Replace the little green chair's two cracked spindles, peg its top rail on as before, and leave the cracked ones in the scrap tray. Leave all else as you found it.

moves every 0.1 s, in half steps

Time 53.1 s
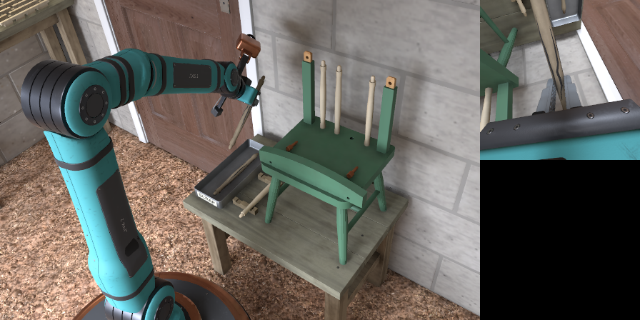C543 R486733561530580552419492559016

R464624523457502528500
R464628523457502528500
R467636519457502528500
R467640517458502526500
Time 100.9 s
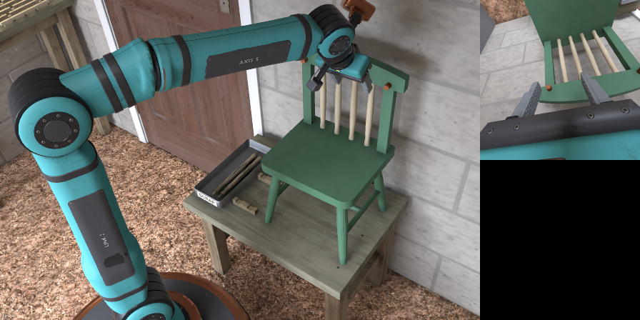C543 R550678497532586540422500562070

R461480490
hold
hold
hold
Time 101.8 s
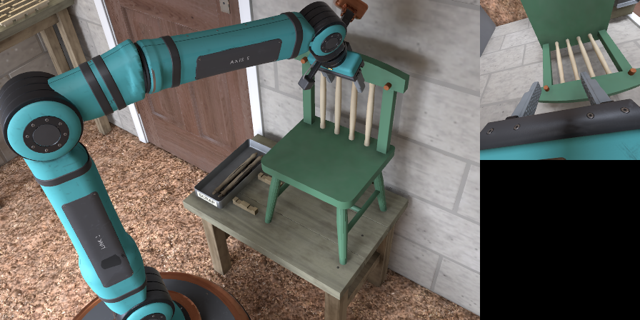C543 R546677496532586539422500562070

done
